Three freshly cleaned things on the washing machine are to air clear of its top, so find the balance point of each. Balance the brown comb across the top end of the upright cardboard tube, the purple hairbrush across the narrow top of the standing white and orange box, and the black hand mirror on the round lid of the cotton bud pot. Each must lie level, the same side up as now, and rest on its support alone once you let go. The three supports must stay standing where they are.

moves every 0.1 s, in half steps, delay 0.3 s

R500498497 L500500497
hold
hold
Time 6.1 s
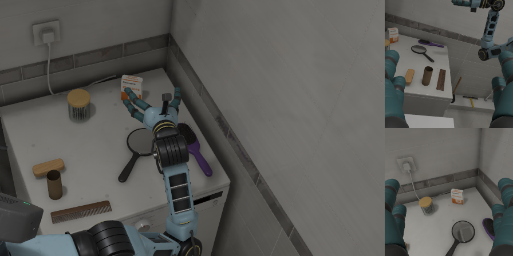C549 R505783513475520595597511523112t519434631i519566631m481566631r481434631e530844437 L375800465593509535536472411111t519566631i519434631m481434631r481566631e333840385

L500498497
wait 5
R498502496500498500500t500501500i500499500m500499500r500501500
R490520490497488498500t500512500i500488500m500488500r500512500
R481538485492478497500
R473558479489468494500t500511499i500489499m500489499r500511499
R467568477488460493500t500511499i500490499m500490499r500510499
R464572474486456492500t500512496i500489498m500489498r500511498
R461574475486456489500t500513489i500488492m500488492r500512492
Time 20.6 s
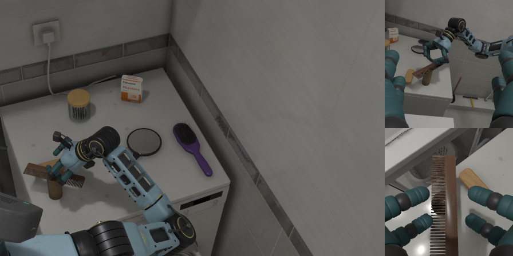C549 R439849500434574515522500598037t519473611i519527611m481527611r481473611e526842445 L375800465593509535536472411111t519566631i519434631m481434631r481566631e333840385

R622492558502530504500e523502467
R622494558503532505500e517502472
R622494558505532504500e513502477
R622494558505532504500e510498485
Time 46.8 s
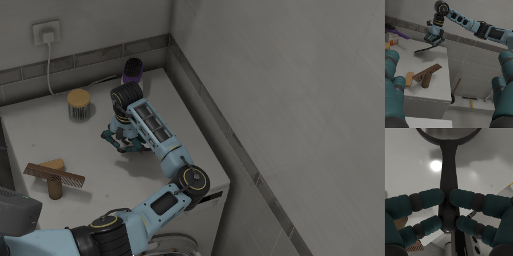C549 R488848522500600500594500465006t519487606i519510604m481516607r481484607e531808460 L375795465593509535536472411111t519566631i519434631m481434631r481566631e333835385

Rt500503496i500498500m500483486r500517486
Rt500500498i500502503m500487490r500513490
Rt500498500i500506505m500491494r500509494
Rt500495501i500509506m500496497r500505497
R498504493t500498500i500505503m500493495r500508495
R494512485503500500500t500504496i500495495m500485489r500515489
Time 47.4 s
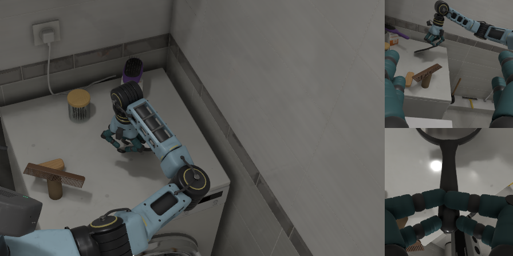C549 R488848522500600500594500465000t519491605i519503600m481516607r481484607e531808460 L375795465593509535536472411111t519566631i519434631m481434631r481566631e333835385

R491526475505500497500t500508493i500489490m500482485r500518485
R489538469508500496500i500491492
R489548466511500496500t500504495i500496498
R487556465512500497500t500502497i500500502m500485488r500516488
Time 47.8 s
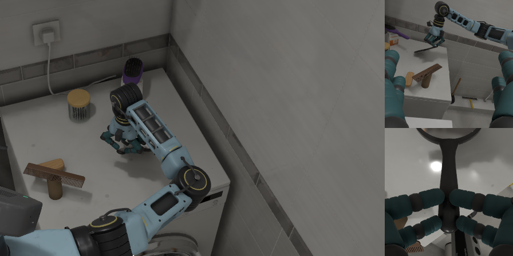C549 R487850521500600501594500465001t519489605i519506602m481516607r481484607e532808460 L375795465593509535536472411111t519566631i519434631m481434631r481566631e333835385

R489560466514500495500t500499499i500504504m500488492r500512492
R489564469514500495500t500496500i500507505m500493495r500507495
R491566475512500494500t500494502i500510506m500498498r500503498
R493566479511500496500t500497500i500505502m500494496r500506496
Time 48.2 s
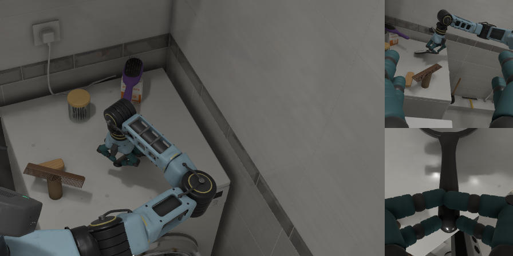C549 R485859516503600508594500465000t519491605i519503600m481516607r481484607e536808456 L375795465593509535536472411111t519566631i519434631m481434631r481566631e333835385

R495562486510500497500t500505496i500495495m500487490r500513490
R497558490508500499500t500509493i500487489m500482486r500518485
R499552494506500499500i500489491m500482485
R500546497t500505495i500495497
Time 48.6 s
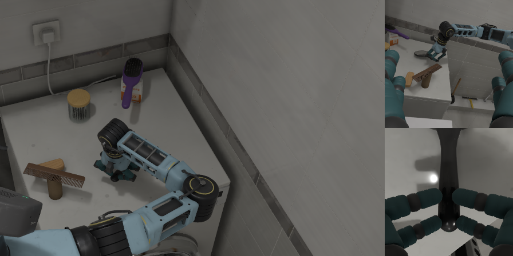C549 R484870512506599515594500465009t519486606i519511605m481516607r481484607e538809453 L375795465593509535536472411111t519566631i519434631m481434631r481566631e333835385

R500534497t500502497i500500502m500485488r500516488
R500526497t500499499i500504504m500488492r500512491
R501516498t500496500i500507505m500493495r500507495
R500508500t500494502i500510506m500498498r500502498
